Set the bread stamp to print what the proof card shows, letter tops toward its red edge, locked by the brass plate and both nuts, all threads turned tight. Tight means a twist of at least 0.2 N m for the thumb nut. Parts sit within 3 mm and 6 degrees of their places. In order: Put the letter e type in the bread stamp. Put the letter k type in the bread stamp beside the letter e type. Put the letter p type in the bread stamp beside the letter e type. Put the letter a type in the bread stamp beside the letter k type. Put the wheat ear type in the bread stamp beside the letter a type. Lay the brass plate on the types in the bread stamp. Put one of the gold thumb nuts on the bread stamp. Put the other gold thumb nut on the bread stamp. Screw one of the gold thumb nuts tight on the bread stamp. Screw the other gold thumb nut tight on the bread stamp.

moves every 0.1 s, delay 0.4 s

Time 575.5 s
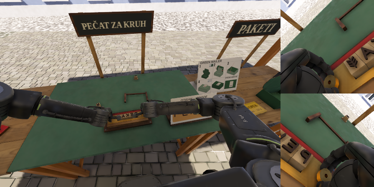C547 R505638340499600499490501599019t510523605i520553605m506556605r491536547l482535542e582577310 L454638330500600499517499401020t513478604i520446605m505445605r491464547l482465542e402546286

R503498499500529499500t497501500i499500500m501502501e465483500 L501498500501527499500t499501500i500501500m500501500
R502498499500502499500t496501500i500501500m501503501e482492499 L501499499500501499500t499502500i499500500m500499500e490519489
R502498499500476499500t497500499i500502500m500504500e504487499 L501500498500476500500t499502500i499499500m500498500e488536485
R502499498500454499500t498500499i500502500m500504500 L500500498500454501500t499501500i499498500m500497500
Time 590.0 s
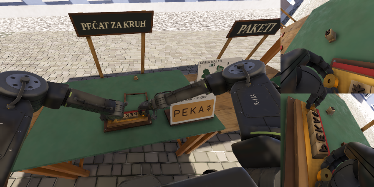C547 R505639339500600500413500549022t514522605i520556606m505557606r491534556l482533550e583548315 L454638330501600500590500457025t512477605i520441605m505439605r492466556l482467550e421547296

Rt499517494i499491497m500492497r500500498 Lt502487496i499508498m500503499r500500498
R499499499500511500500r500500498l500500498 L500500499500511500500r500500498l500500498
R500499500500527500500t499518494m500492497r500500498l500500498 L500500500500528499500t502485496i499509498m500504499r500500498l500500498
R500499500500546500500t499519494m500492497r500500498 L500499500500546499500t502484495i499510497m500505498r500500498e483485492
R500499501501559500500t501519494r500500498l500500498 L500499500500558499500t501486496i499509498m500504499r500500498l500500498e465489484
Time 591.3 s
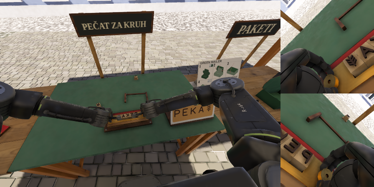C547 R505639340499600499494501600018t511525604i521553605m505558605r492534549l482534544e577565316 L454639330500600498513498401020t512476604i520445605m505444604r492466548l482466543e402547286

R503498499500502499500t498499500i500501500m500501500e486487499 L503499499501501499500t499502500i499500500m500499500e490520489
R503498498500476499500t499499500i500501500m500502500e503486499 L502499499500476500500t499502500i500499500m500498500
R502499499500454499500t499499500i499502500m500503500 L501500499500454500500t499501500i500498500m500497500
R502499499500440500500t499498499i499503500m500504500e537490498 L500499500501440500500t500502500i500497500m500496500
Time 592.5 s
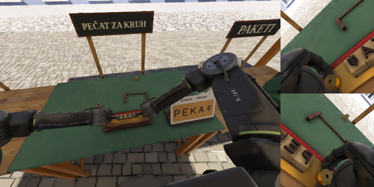C547 R505639340501600498476502597031t511518604i520561605m505562605r492534551l482533546e570547320 L454639330502600498532498405029t512481605i520440606m505440604r492466548l482466543e397564279

R498498499501499502500t500500499i499499500m500495500 L498498499500499502500t502492498i499506499m500505499
R498499499500524500500t500502499i499497499m500499499e510527494 L498498499500524501500t503485495i499510497m500509497r500500498l500500498
R499499499500545500500t500510497i499493498m500497498r500500499e505535495 L498498500500545501500t503480493i498513497m500510497
R500499500501559500500t502518495i499491497m500494497r500500497l500500498 L499499499500559500500i498511497e465492484
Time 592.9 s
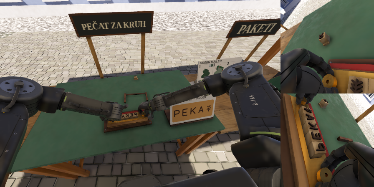C547 R505640339502600499418502557023t513521605i520556606m505558605r492534555l482533550e582550315 L454639330501600500586499449023t512477605i520444606m505440606r492466555l482468549e418549295

R500498500501567500500t502520494i499490497m499491497l501500498e478532506 L499499498500566500500t501480493r500500498l501500498e447505474
R500499500501570500500e462521513 L499499498500569499500i499510497r500500498e433519462
R498499499501570500500i498490497r500500498l501501498e441496522 L499499499500570499500r500500498l501499498e432525457
R499499498501569499500r500500498e420464526 L499499499500570499500r500500498l500500498e442523457
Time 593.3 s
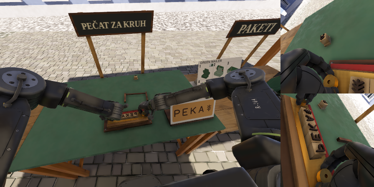C547 R505639339501600499426501567022t512521604i520555606m505557605r492534555l482533550e586556313 L454638330500600500578500437020t513477605i520445605m505444605r492466554l482467548e420544295

R500498499501566498500m500491496r500500498l500500498e410446522 L499499499501567500500e460513466
R502498500501561498500t503515495l500500499 L499499499501562499500t501482494r500500498l500500499
R502497500501547498500t502507498i499495499m500494498e438466503 L499498500502547498500t500491498i499504499m500503499r500500499e492493493
R502498499501529499500t500499500i500499500m500500501r500500501l500500501 L500497501502529498500t500501500i499500500m500500501r500500501l500500501
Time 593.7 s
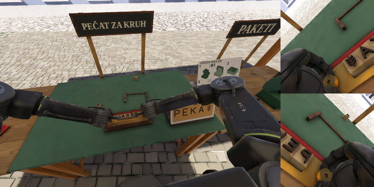C547 R505639340499600498494502600019t512524604i521554605m505556605r492534553l483533548e577564317 L454639330500600498513498401019t513476605i520445606m505444605r492466552l483467546e402547285

R502498499500502499500i500501500m500501500e482492499 L501498500501502499500i500499500m500499500e490519489
R501498498500476499500t499499500i500501500m500502500e503486499 L501499499500476500500t499501500i500499500m500498500e488536485
R501499499500454499500t499499500i499502500m500502500 L501499499500454500500t499501500i500498500m500497500
R501499498500440500500t499497500i500503500m500503500e536487498 L500499500501440500500t500502500i500497500m500496500e503543497
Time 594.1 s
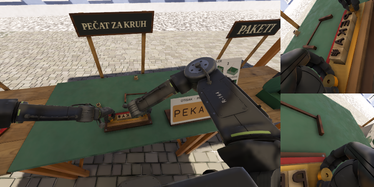C547 R506639340499600500560501580019t512524604i521554605m505557605r492534551l482533546e552549322 L454639330499600499445498416020t513476605i521445606m505444605r492466550l482467545e394548277

R502500498499433500500t500497500e559504496 L500499500501432500500t500503500i500496500m500496500e517534512
R502500498499430501500m500501500e576518491 L501499500501430500500m500498500e530519527
R503500499500430501500i500502500r500500502l500500501e580525484 L503499500501429501500m500501500e545498542
R503499500500430501500t501500500i499499499m501499499r500500504l500500503e571523480 L504499499500430501500t500498500i499501500m500500501r500500503l500500503e566463557
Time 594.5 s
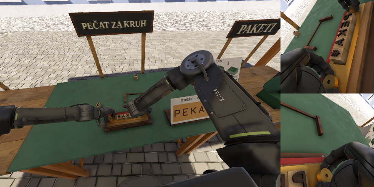C547 R505638340500600500549500587024t512522604i521556606m505560606r492534552l482533547e550544321 L454638330500600498456498410024t513479605i521443606m505442605r492466551l482467546e390556273

R503499500501433501500t501505500i499493499m501494499e552513482 L501498500501433502500t500493499i499507499m500504500r500500504l500500504e576445558
R502499500501437502500i499494500e529507489 L498497501501437503500m500505500e576445546
R501498500501453503500m500495500 L496496500501452503500t500494500i500502500m500501500e558464528
R499497500t501500500i500499500m499500500e505496498 Lt500501500i500501500m500501500e535480514
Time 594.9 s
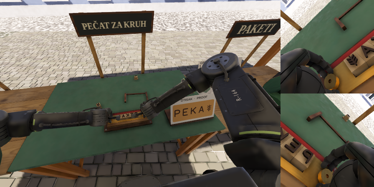C547 R505639340501600499475502597029t511519604i521559606m505561606r492534552l482533547e570547320 L454639330502600498532498405030t513482605i521439606m505439605r492466551l482467546e397564279

R498498499501500501500t500507498i499495498m500497499r500500499l500500499 L498497499500500501500t502493498i499503499m500502499
R498499499500525500500t500514496i499492497m500495498r500500497l500500498 L498499499500524501500t502486496i499507498m500507498r500500498l500500498
R500499499500545500500t500518494i499492497m500493497 L499499499500545501500t502484495i499508498m500507497l501500498e483484492
R500499500501559500500t501515496i499494498l501500498e496540498 L499499499500558500500t502483495i499508498m500506498r500500497e466490484
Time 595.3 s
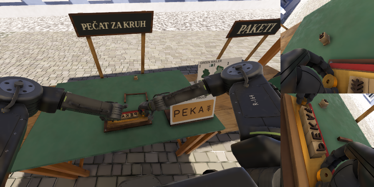C547 R505639339502600499417502556022t513522604i520556606m506557605r492534556l482533550e582550315 L454639330501600500586499449023t512478605i520444605m505441606r492466555l482467550e418549295

R500498500501566500500t502516495i499493498m499492497r500500498l501501498e479532506 L500499499500566500500t501483494i499508498m500506498l501499498e447504475
R499498500501569500500t502515496r500500498e461519514 L499499499500569500500r500500498e434518464
R498499499501570500500r500500498l500500498e442496522 L499499499500570499500r500500498l500500498e433525457
R499499498501570499500r500500498l500500498e419462527 L499499499501570499500r500500498l500500498e442522457
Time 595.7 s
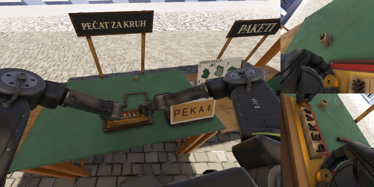C547 R505639339501600499426501568020t512523604i520554605m506557605r492534553l482533548e586556313 L454638330500600500578500438020t513477604i520445605m505443605r492466554l482467549e419544295

R500498499501567499500e410447523 L499499499501567499500e460512466
R502498500502562498500t503513496r500500498 L499499499501563499500t500484495i499507498m500505498r500500498
R502497500501548498500t502506499i499496499m500495499r500500499e436465503 L499498500502548499500t500492498i499503499m500502499r500500499e494492494
R502498499501530498500t499500500i500499500m500499500r500500501l500500501 L500498501502529499500t500501500i499500500m500500501r500500501l500500501e497495497
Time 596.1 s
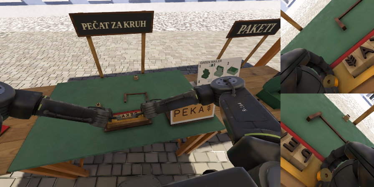C547 R505639340500600498493502600020t512524604i520555605m505557605r492534551l483534546e577563317 L454638330500600498514498401020t513476604i520445605m505444605r492466551l483467547e402547285

R502498499500503499500t499499500i500501500m500501500 L501499500501502499500i500499500m500499500
R501498499500476499500t499499500i500501500m500502500 L501499499500476499500t499502500i500499500m500498500
R501499499500454500500t500498500i500502500m500502500e518483499 L501499499500454500500t499501500i500498500m500497500
R501499499500440500500t500498500i500502500m500502500e536490498 L500499500501440500500t500502500i500497500m500497500
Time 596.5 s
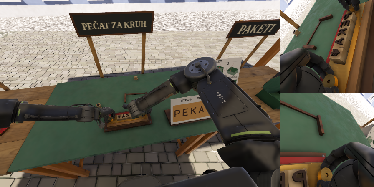C547 R506639340499600500560501580020t512524604i521555605m505558605r492534549l482534545e552549322 L454639330499600499445498417020t514476604i521445605m505443604r492466549l482467545e394547278

R502499498500433500500m500501500e559503496 L500498501501432500500t500502500e516536511
R502499498500430501500t500498500i500502500m500499500e576518491 L501499500501429500500m500499500e530522526
R502499499500430501500m500499500r500500502l500500501e580525485 L503499500501429500500m500501500e545496542
R503500500500430501500t501500500i499499500r500500503l500499504e571524481 L504500499501430501500t499500500i500501500m500499500r500500503l500501503e566462557
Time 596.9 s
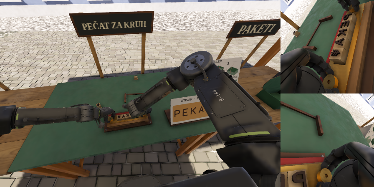C547 R505639340500600500549500587024t511522604i521557605m505560605r492534551l482534546e550544321 L454639330500600498456498410025t513479604i520443605m505441605r492466551l482467546e390556273

R503499500501433501500t501505500i499494500m500495500r499500505l500499504e553514483 L501498500501433502500t499496500i500505500m500504500r500500505l500501504e576445557
R502499500501437502500e530506489 L498497500501437503500m500499500e576445546
R501498500501453502500i500494500m500495500e515501494 L497496500500452503500t500496500i499500500e558464528
R499497500t500501500i500498500m500499500e504495498 Lt500497500e534482514
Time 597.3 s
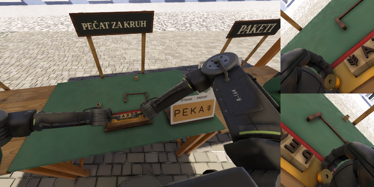C547 R505639340501600499474501597028t511520604i521560605m505560605r492534551l482534546e570547320 L454639330502600498532498405028t513481604i520441605m505440605r492466551l482467546e397564279

Rt500508498i499495498m500496498r500500499l500500499e500497500 Lt500501500i499502499
Rt501515495i499492497m500493497r500500497l501500498 Lt501494499i499506499m500503500r500500499l500499499
Rt501519494i499491497m500492497 L498499499t501491498i499508499m500505499r500500497l501500498
Rl501500498 Lt501492498i500505499m500504499
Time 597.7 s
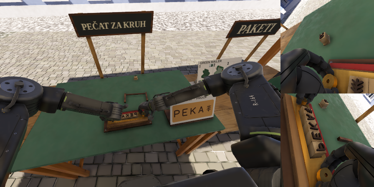C547 R505640339502600499417502556022t513522605i520556606m505557606r491534556l482533550e583550315 L454639330501600500586499449024t512478604i521443606m505440605r492467556l482468550e418549295

Ri498491497m500492497r500500498l501500498 Lt501492498i500505499l501500498
Rr500500498 Lt501490498i500506499m500502500r500500498l501500498
R499499498500503500500t500518494r500500498l500500498 L499499499501504500500t501488496i499507498m500503499r500500498
R499499498500518500500 L499499499501519500500t501487496r500500498l500500498
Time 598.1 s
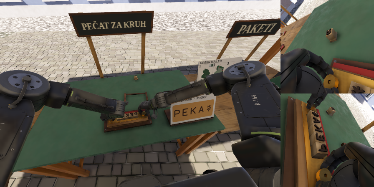C547 R505639340501600500413501549020t513523604i520555605m505556605r491533554l482533548e584549315 L454638330501600500591499458023t513477604i520444605m505442605r492466555l482467549e422547296

R500499498500536500500r500500498l500500498e510534493 L499500499500536500500t501486496i498508498m500504499r500500498l500500498e488487494
R500499499500553500500 L499500498500553500500t501485496i499508498m500505499r500500498
R500499500501563500500e488537501 L499500498500563500500t501483495i499509498m500506499r500500498l500500498e458496479
R500499500501568500500t503516495m500490496r500501498l500501499 L499499498500568500500t501481494m500506498r499499498l500499499e439511468
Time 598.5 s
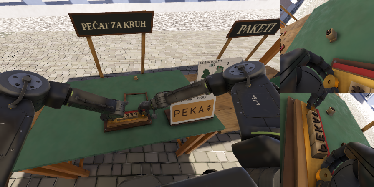C547 R505639340501600500413500549020t513523604i520555605m505556605r492533552l483533546e584550315 L454638330500600500590500457021t513477604i521445606m505443605r492467552l483467547e422547296

R499499499501570500500e455515516 L499499498500569500500l500499499e430524459
R498500497500570500500e429478526 L498500498500570499500i498509497e436526455
R499499498501569499500e410447528 L498500499501569499500r500499499l500499499e450519458
R501498499501565498500e407440519 L498499499501565499500e469506473
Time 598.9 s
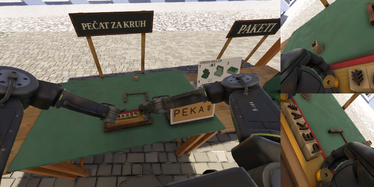C547 R505639340501600499447501585019t511524604i520555605m505557605r492533550l482533544e585561313 L454638330500600500559500419020t513477604i520446605m505443605r492467550l483467545e415543293

R502497500501557497500t504511497i499493498m500492498r500501499l500501499e422454507 L498499499502556499500t501487497i499506499m500504499e487495488
R502497499501539498500t501503500i500498500m500498500r500501500l500501500 L499498500502538498500t500496499i500502500m500501500e496492496
R501498499501517498500t499499500i499500500m500501500r500499500l500500501 L500499501501516498500t499501500i500501500m500499500r500501501l500501501e496503496
R501498499500488499500t499499500i500501500m500501500r500499500l500499501 L502499500500488499500t499502500i500500499
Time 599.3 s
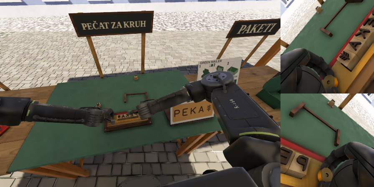C547 R505639340498600498523502597019t509525604i520555605m505558605r492534548l482534544e567558320 L454639330499600498484498401019t513477604i520446605m505444604r491466548l482466544e395550280

R501499499500464499500t500498500i499502500m500502500l500499500e510485499 L501500499500465500500t499502500i500499499m500498500
R502499499500446500500t500498500i500502500m500502500 L500499499500446500500t499502500i500497500m500497500
R501499498499437500500t500498500i500502500m500503500e547495497 L499498500501436500500t500502500i500497500m500497500e510539504
R502500498499432500500m500501500e569512494 L500498500501431500500i499498500e524528519
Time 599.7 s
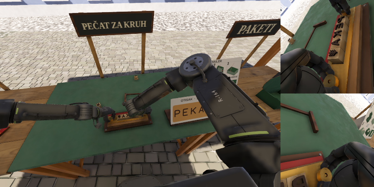C547 R506639340500600500567500574022t510523604i521556605m505558606r492535548l482535543e548547321 L454639330500600500438500421022t514478604i521444606m505443605r492465548l482466543e392549276

R502500498500430500500t500498500i500502500r500500501l501500501e580524488 L502499500501429501500i499499500e538510535
R503500499500430501500t501498500m500499500r500500503l500500503e577525482 L505500499501429501500m500502500e556478552
R503499500501431501500t502504500i500496500m500496500r500500508l501499506e563520480 L503500499501431502500t500496500i500503500m501502501r500500507l500501506e573449560
R503499500500435502500i500495500m500495500e539513486 L500497500501435503500t500495500i500505500m501504501e578442553
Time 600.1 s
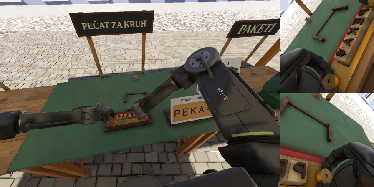C547 R505638340500600500524500597026t510521604i520558605m505561605r492534548l481534544e554542322 L454638330500600498482498402027t513480604i521441605m505440604r492466549l482466544e391562273

R502499500501444502500t502505500i500494500m500495500e520496492 L497496500501443503500i500503500m500499500e568453536
R500498500501463503500t501499500m500494500e507494497 L497496500500462502500t500496500i500499500e546475520
R499498500501486502500t500504499i499497499m500498499 L497497499500485501500t500499500i499502500m500502500e521486508
R498499498500513501500t500512497i499494498m500496498r500500498l500501498 L498498499500513501500t501493498i499506499m500506499r500500499l501500499
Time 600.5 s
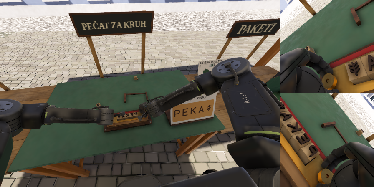C547 R505639339502600499447502585028t511519604i520559605m505560605r492533551l482533546e578549317 L455639330503600499558497419028t513480604i520441605m505440605r492467550l482467545e405559287

R499499498500536500500t500519494i499491497m500494496l500500498 L498499498500535501500t501487496i499509498m500509498r500500497l501500498
R500498499500553500500t501519494r500500497 L499499499500553501500t501483494i499509497m500508497
R500498500501564500500m500492497l501500498e488538501 L499500498500563500500t500482494l501500498e457496479
R499498500501569500500t504516495i498491497m500491497r500500498e470527510 L499499498500568499500r500500498l501500498e441510469
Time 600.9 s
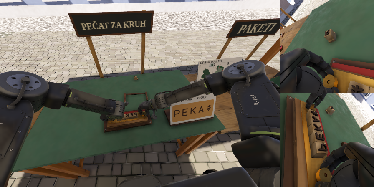C547 R505639339500600500413500550022t513521605i520556606m505556606r492533556l482533550e583549315 L454639330501600500590499456024t513478605i520442606m505439605r492466556l482468550e421547296

R498498500501571500500r500500498l501500498e452509518 L499499498500570499500r500500498e433522457
R497499498501570500500r500500498l500500498e429478526 L498499498500570499500t499484495r500500498l500500498e437525456
R499499499501569499500e412450526 L498499499501569500500r500500498l500500498e450518459
R500498499502565498500r500500498l500500498e409445517 L498499499501565499500e469506473
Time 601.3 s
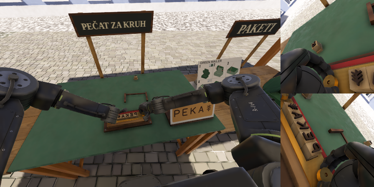C547 R505639339501600499446502584019t511524604i521555605m505557605r492533553l482533548e585561313 L454639330500600500559500419019t514476604i520446605m505444605r492466553l483468548e415543293

R502497500502557498500t504511497i499493498m500493498l500500499e424457507 L498498499502557498500t500488497i499505499m500505499e487494487
R501497500501539498500t501503500i499498500m500498500r500500501l501500500 L499498500502538498500t500497499i500501500m500501500r500500501l500500501
R501497500501517499500t499499500i499500500m500501500l500500501e476487499 L500498501502516498500t500501500i500499500m500499500e495502497
R501498499500489499500t499499500i500501500m500501500 L501499500501488500500t499502500
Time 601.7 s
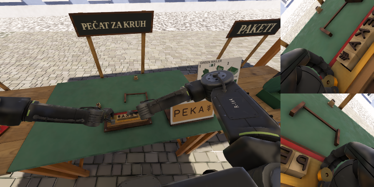C547 R505639339499600498522502597019t510525604i520555605m505558605r492533551l483533545e566558320 L454639330499600498484497401019t513476604i520446605m505443604r492466551l483467546e396550280

R501498499500465500500t500499500i500502500m500502500 L501499500500465500500t499501500i500499500m500498500
R501499499500446500500t500498500i500502500m500503500 L500499499500446500500t499501500i500498500m500497500e498546492
R501499498500436500500t500498500i500502500e547496497 L499499500501436500500t500502500i500497500
R502500498500432500500m500501500e566510494 L500499500502431500500e524529519
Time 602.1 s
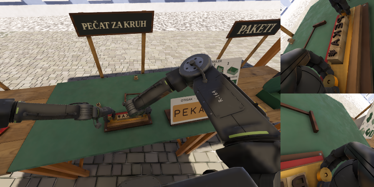C547 R506639340500600500567500574022t510523604i521556605m506558605r492533551l483533545e548547322 L454638330500600499438500421022t515478604i520444605m506443605r492467551l482467546e393548276

R502500498500430500500t500498500i500502500m500499500l500500501e579523488 L502499500501430501500e536512533
R503499500500430501500t501498500m500499500r500500502l500500502e577525482 L505499499500430501500t500501500m500501500e557478552
R503499500501431501500t503503500i499496500m500497500r500501504l500500505e564519480 L503499499500431502500t499496500i500503500m500502500r500500504l500500504e574450560
R503499500501435502500t502505500i499495500m500495500l500500504e539512486 L500497500501435503500t499495500i500504500m500504500e578441553
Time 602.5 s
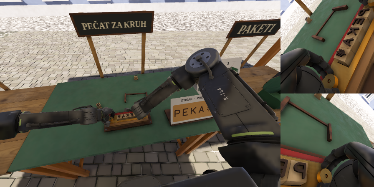C547 R505638340500600499523500597027t510521604i521558605m506561605r492533551l482533545e555543322 L454639330500600498483498402026t514479604i521442605m506440605r492467551l482467546e391561273

R502499500501444502500i500494500m500495500e520495492 L497496500501443503500i499500500m500499500e568454536
R500498500501463502500t501499500i500499500m500495500e507494497 L497497500501462502500t499496500i499498500e546472520
R499498499500486502500t501503499i500497499m500498499 L498497499501485501500t500499500i499501500m500501500
R498499498500514501500t501510498i499494498m500495498r500500498l500500498 L498498499500513501500t501493498i500506499m500505499l500500499
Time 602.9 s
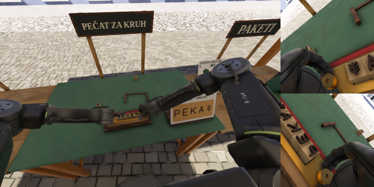C547 R505639339502600499447502585028t511519604i520559605m506560605r492533553l482533547e578549317 L455639330503600498558497419028t514480604i520441605m506439605r492467552l482468547e405559287

R499499498500536500500t501516496i499492498m499494497 L498499499500536501500t502486495i499509498m499508498r500500498l500500498
R500499499500553500500t501514497i499494499m500495498r499500497l501500498e504541495 L499499499500553501500t501485495i499508498m499507498l501500498
R500498500501563500500t503514496i499494498m500494497l501500498 L499500498500563500500t500484494i499507498r500500497l501500498e458497480
R499499500501569500500t503514496i498491498m500492497r500500498e470528510 L499499498499568500500t500483494m500506498l501499498e439511469
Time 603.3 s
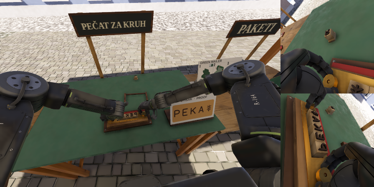C547 R505639340501600500413500549023t513521604i520557606m506556606r492534555l482533550e583549315 L454639330501600500590499457025t512477605i520441605m506439605r492467555l482467550e421547296

R498499500501571500500t502515495i498490497m499491497r500500498l500500498e453512517 L498499498500570499500t499483495i499507498r500500498e432524457
R497499498501571500500r500500498l500500498e431480525 L497499499500570499500t499484495m500507498r500500498l500500498e435525455
R499499499501569499500r500500498e412452526 L497499499501569499500r500500498l500500498e450518458
R501498500502565498500e410444518 L498499499501565499500e469506473
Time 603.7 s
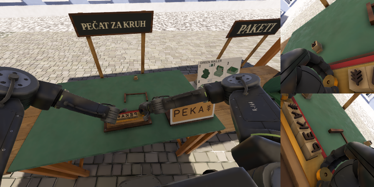C547 R505639340501600499446502584020t512524604i521556606m506557605r491534552l482533548e585560313 L454639330500600500559500419020t514476604i520445605m505443604r492467553l483467548e415543293

R502498500502557498500t503510497i499494498m500493498r500500499l500500499e423457507 L498499500502556499500t499488497i500505499m501504499r500500499e487495488
R502497500502539498500t501503500i500498500m500498500r500500501l501500500 L499498501502538498500t500497499i500501500m500501500r500500501l500500501e496491496
R501498499501517499500t499500500i500501500m500501500r500500501l500500501 L500498501502516499500t500501500i500499500m500499500
R501498499500489499500t499499500i500501500m500502500l500500501e495489499 L501499501501488499500t499501500i499499500
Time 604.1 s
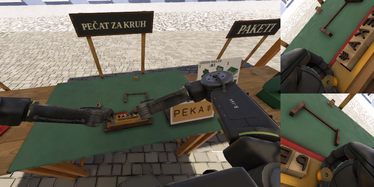C547 R505639340499600498522502597019t510525604i520555605m505557605r492534550l482533545e567558320 L454639330499600498484498401019t514476604i520445605m504443604r492467551l483467546e395550280

R501499499500465500500t500499500i499502500m500502500 L501500500500465500500t498501500i499498500m500498500
R501499499500446500500t500498500i499502500m500503500 L500499500500446500500t499501500i500497500m500497500
R501499499500437500500t500497500i500503500m500503500e548496498 L499498500501436500500i500498500m500499500e509541503
R502500498499432500500m500501500e567511494 L501498500501431500500e523529518
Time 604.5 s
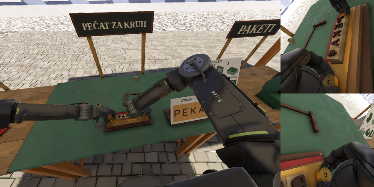C547 R506639340500600500567500575022t511523604i521556606m505558606r492534550l482533545e548548322 L454639330500600499438499421022t515477604i520444605m505442605r492467551l482467546e392549276

R503500499500430500500r500500501l500500501e579523488 L502499500501430500500m500501500e537512533
R503499499500430501500t501499500i500501500r500500502e577525482 L505500499500430501500i500501500e555479551
R503499500501431501500t502504500i500496500m501496500r500500505l500500504e563521480 L503500499500431502500t499496500i500502500m501502501r499500504l500500504e572451559
R502499500501435502500t502505500i500494500m501494500e540512486 L500498500501435503500t499495500i500504500m501504501e578442553
